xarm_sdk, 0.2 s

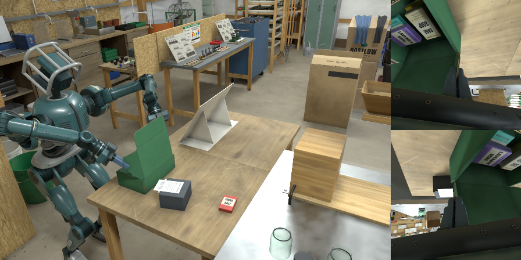R 563 -107 955, 69 35 -63, -51 85 -8, 2. L 569 176 966, 56 -27 -78, 52 85 7, 2. Base. Camera 1421 -896 1696, -47 75 -46, 86 51 -4
right.set_servo_cartesian([563.3, -107.0, 955.2, -172.6, 50.2, -143.3])
right.set_gripper_position(16)
left.set_servo_cartesian([568.6, 176.3, 965.7, 174.6, 38.0, 145.5])
left.set_gripper_position(16)
base.move(0.0, 0.0, 0.0)

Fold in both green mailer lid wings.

right.set_servo_cartesian([557.6, -94.8, 952.0, -174.4, 51.3, -156.2])
right.set_gripper_position(3)
left.set_servo_cartesian([561.9, 165.7, 963.7, 177.1, 38.7, 158.6])
left.set_gripper_position(1)
base.move(0.1, 0.0, 0.0)
